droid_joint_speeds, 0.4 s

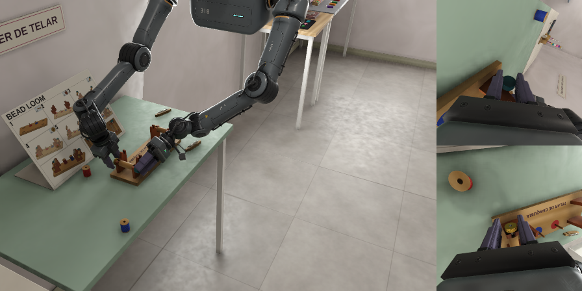R joints 40 4 7 34 -62 -95 -35, 520 -239 60, -32 0 -95, -95 0 32, 36. L joints 39 1 -108 59 35 -41 -13, 515 -122 58, 83 -31 -47, 49 0 87, 29. Torso joints 702. Base. Camera 1431 608 952, -75 -34 -57, -43 90 1

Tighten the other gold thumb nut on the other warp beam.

[-0.83, 0.33, -0.54, 1.53, -0.05, 0.77, 0.43, 0.62, 0.00, 0.00, 0.00, -0.01, 0.00, 0.00, 0.00, 0.79, 0.000, 0.000, 0.000, 0.000]
